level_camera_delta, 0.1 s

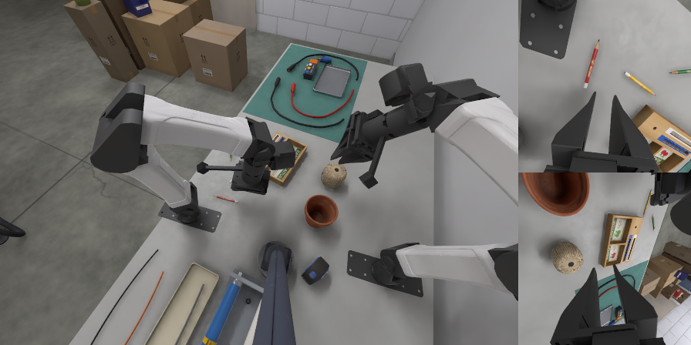R 209 436 309, -41 86 32, -87 -47 16, 26. L -76 564 301, -14 99 9, 14 -7 99, 26. Camera 630, 0 85 52, 100 0 0

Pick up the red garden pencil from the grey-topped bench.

R477499497504501505500 L502516482500513501500
